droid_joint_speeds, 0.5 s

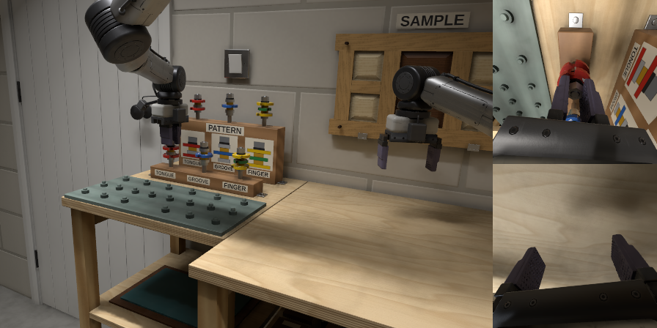R joints -13 8 -32 122 0 -106 32, 250 -99 129, 0 0 -100, 0 -100 0, 94. L joints 24 49 -36 72 56 -75 65, 480 490 115, 0 0 -100, 84 -54 0, 18. Torso joints 774. Base. Camera -631 189 325, 97 7 -24, 8 -100 3

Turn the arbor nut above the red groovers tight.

[0.00, 0.00, 0.00, 0.00, 0.00, 0.00, 0.00, 0.00, 0.15, 0.10, -0.33, 0.00, 0.17, 0.14, -2.01, 0.88, 0.001, 0.000, 0.000, 0.000]
